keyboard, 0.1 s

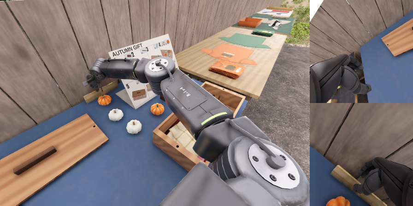R -329 417 566, -13 99 11, -73 -17 66, 27, tips 13 20 104, 18 59 105, 3 59 105, -11 59 102, -23 61 92. L -498 295 -202, 0 100 0, 89 0 -45, 44, tips 13 -11 105, 17 -67 105, 3 -68 105, -11 -68 102, -24 -70 92. Base. Head -40 43. Camera 487, 0 68 73, 100 0 0

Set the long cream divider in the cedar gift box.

R> f5 s1
